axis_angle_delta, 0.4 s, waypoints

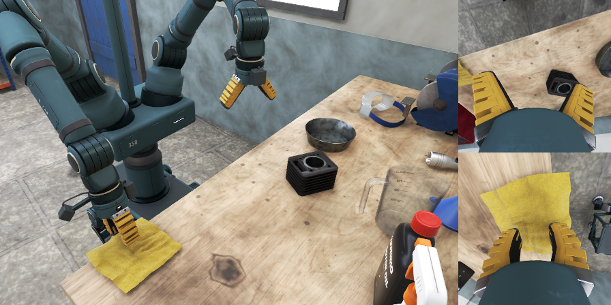R 553 -404 946, 26 -1 -96, -96 5 -26, 45. L 586 -5 1126, 0 0 -100, 42 91 0, 87. Camera 1052 -628 1517, -53 62 -58, 76 65 1

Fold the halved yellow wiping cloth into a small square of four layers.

right position: -6.1 0.0 0.2; rotation: -0.04 -1.00 0.07 24.8; gripper: 5.4
left position: 0.0 0.0 0.0; rotation: -0.23 -0.94 -0.24 0.1
